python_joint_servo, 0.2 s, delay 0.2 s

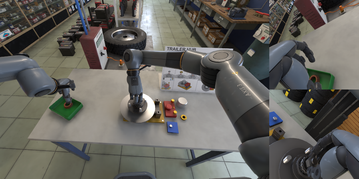R joints 85 30 -96 60 -54 98 37, 492 -30 987, 0 1 -100, -100 -6 0, 14, tips 15 32 122, 25 65 124, 6 60 123, -13 42 57. L joints 110 101 -122 124 -119 50 -109, 490 305 1037, 1 0 -100, -97 -26 -1, 29, tips 18 -16 108, 27 -78 109, 6 -44 75, -13 -40 66. Torso joints 727. Head -2 49. Camera 128 -1 1479, 66 -3 -75, -4 -100 0
right.servo_j([1.490, 0.525, -1.676, 1.045, -0.950, 1.711, 0.654])
right.gripper.move(0.014)
right.move_thumb(0.015, 0.032, 0.122)
right.move_index(0.025, 0.065, 0.124)
right.move_middle(0.006, 0.060, 0.123)
right.move_ring(-0.013, 0.042, 0.057)
left.servo_j([1.928, 1.770, -2.128, 2.164, -2.078, 0.865, -1.901])
left.gripper.move(0.029)
left.move_thumb(0.018, -0.016, 0.108)
left.move_index(0.027, -0.078, 0.109)
left.move_middle(0.006, -0.044, 0.075)
left.move_ring(-0.013, -0.040, 0.066)
torso.move(0.727)
head.move(-0.037, 0.851)

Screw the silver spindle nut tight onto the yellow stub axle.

right.servo_j([1.364, 0.821, -1.587, 1.343, -0.816, 1.266, 1.342])
right.gripper.move(0.000)
right.move_thumb(0.022, 0.053, 0.114)
right.move_index(0.024, 0.051, 0.120)
right.move_middle(0.006, 0.052, 0.120)
right.move_ring(-0.014, 0.043, 0.056)
left.servo_j([1.930, 1.772, -2.127, 2.171, -2.081, 0.871, -1.897])
left.move_thumb(0.018, -0.015, 0.108)
